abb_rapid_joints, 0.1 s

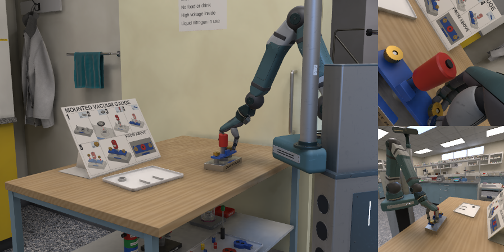R joints -35 16 139 -13 -15, 410 248 74, 12 -11 -99, 69 73 0, 17, tips 13 30 124, 23 63 125, 6 62 124. Torso joints 609. Base. Camera -1207 927 455, 94 -29 -16, -30 -96 -1
MoveAbsJ [-34.6,16.3,138.7,-12.9,-15.3], vmax, fine, tool0;
g_MoveTo 17.2;
Set_thumb [12.9,30.1,124.1];
Set_index [23.1,62.7,124.7];
Set_middle [5.9,61.9,124.4];
Set_torso [608.6];
Set_base [0.0,0.0,0.0];

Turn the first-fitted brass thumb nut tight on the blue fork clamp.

MoveAbsJ [-34.4,16.2,138.9,-13.3,-15.1], vmax, fine, tool0;
g_MoveTo 2.3;
Set_thumb [18.7,59.0,112.5];
Set_index [21.5,51.0,120.6];
Set_middle [5.9,49.0,118.4];
